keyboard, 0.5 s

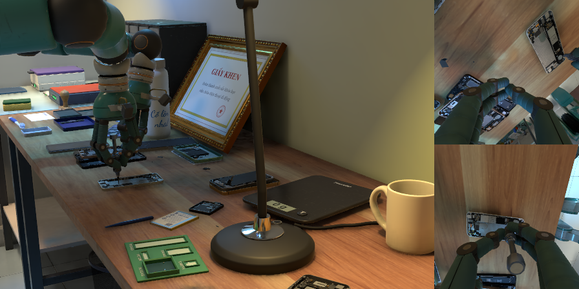R -212 332 1195, 0 100 0, -85 0 -53, 3, tips 0 -9 145, 12 9 146, -12 13 145. L -214 337 1347, -20 95 -23, -33 -29 -90, 0, tips 0 6 145, 12 -4 146, -12 -3 146. Base. Camera 391, -1 25 97, 100 2 0

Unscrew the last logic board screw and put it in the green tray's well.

R> w3 q36 x3
